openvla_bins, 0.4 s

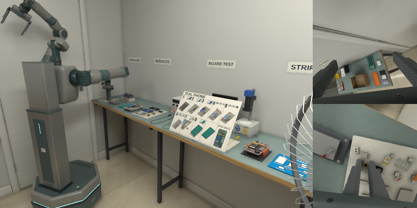R -539 -53 2128, 0 97 26, -84 -14 52, 16. L -1136 -602 1484, -67 71 24, 69 46 56, 128. Base. Camera 1345, 0 -97 -26

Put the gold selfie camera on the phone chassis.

128 128 128 128 128 128 26 128 128 128 128 128 128 255 128 128 128
